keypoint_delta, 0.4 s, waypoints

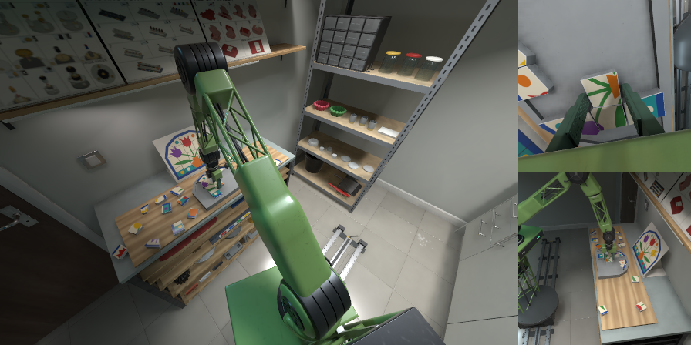R -261 810 714, 0 100 0, 63 0 -77, 56. Base. Camera 1740, 0 70 71, 100 0 0

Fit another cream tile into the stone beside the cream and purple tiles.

R500488500503500497497500504
